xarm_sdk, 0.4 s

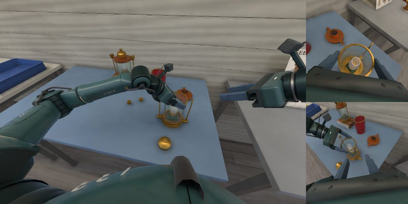R 428 -157 263, 49 58 -65, 77 -64 0, 48. L 492 -2 152, 41 -61 -68, -83 -56 1, 100. Base. Head 13 44. Camera 110 18 488, 70 16 -70, 22 -98 0
right.set_servo_cartesian([427.8, -157.4, 263.2, 179.7, -49.3, 50.1])
right.set_gripper_position(370)
left.set_servo_cartesian([491.9, -1.6, 152.1, 178.8, -47.3, -54.9])
left.set_gripper_position(769)
base.move(0.0, 0.0, 0.0)
head.move(12.8, 44.0)

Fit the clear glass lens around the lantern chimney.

right.set_servo_cartesian([427.3, -157.2, 263.3, 179.7, -49.3, 50.1])
left.set_servo_cartesian([491.3, -1.9, 140.7, 178.8, -47.4, -55.0])
left.set_gripper_position(708)
base.move(0.1, 0.0, 0.0)
